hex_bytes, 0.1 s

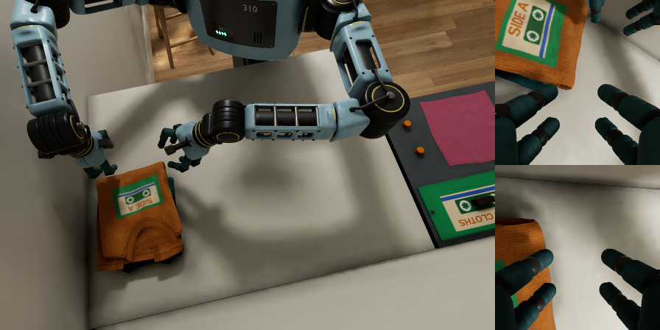R -399 642 269, -17 97 17, -23 -21 95, 43, tips 19 -30 131, 19 30 131, -19 30 131, -19 -30 131. L -212 625 274, -71 70 2, -40 -43 81, 36, tips 19 26 131, 19 -26 131, -19 -26 131, -19 26 131. Base. Camera 754, -4 93 35, 100 4 0

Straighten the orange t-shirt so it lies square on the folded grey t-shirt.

8008008008008008009D58008008008008008008008008008008008008007AB7D37E583A778AD6800800800800800800800800800800800800800800800
